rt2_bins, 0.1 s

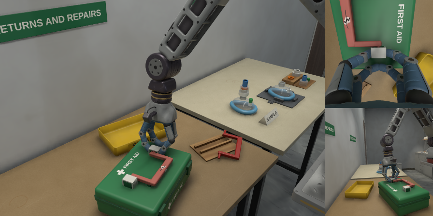R 730 266 100, -6 16 -99, 95 31 -1, 25, tips 18 -20 146, 18 20 146, -18 5 140, -18 -5 141. Camera 234 759 627, 61 -63 -49, -72 -70 0

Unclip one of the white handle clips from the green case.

0 128 129 128 137 131 128 236 128 128 128 128 128 128 128 128 128 128 128 128
